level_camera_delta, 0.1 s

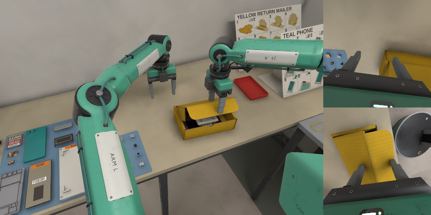R 184 534 556, 3 99 -11, 22 -12 -97, 68. L -14 571 664, 4 98 -17, 97 0 23, 82. Base. Camera 687, -2 70 71, 100 3 0

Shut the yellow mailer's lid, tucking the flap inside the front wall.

R501501500500500500499 L539515514489500497504 B500500500
